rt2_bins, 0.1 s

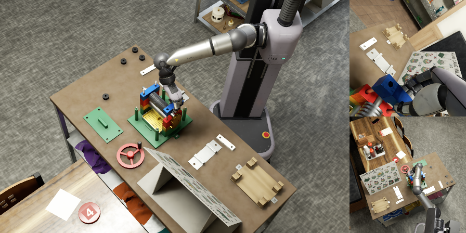R 395 -497 218, 3 -8 -100, 82 57 -2, 19, tips 9 25 106, 18 56 107, 3 57 108, -11 69 102. Base. Camera 1378 -622 1646, -54 7 -84, 4 100 6

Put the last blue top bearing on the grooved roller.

0 128 128 123 128 128 128 243 128 128 128 128 128 128 128 128 128 128 128 128 128 128 128
